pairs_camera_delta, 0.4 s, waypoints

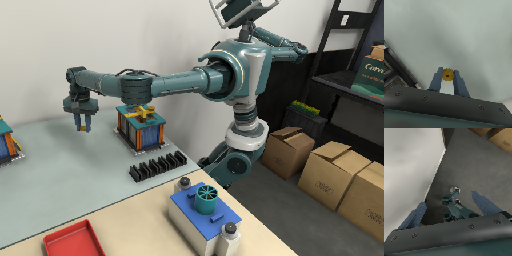R 302 -383 1542, -11 86 50, 97 20 -15, 110. L -419 0 988, -11 86 49, -99 -13 -1, 25. Base. Camera 613, 11 -86 -49

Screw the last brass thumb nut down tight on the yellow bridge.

R: position x=+0 y=+0 z=+0 | L: position x=+109 y=-55 z=+1 rotation rx=+2.9 ry=-21.0 rz=-12.8 grip=-25
